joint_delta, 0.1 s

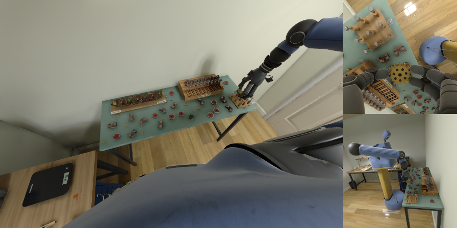R joints 11 103 -24 118 -64 16 -30, 502 -603 974, 5 24 -97, -84 54 9, 44, tips 0 -35 160, 15 32 160, -15 31 160. Torso joints 730. Base. Head -16 57. Camera 119 -28 1533, 52 -14 -84, -27 -96 -1

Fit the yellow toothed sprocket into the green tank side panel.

R484450545523477491481485t500506498i500496499m500496499 B500500500
